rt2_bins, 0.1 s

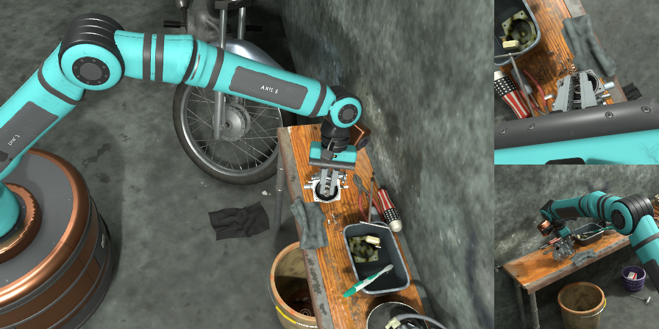R 807 576 88, 20 -34 -92, -87 -50 0, 12. Camera 1085 -93 1047, -40 49 -78, 78 62 -1

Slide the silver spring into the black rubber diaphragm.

0 128 128 128 128 128 128 192
